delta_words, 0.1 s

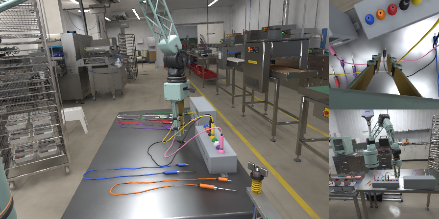R 46 410 1053, 0 100 0, -45 0 -90, 23. Base. Camera 473, -2 27 96, 100 6 0

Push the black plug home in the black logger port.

R down 16 ccw 1 B500500500
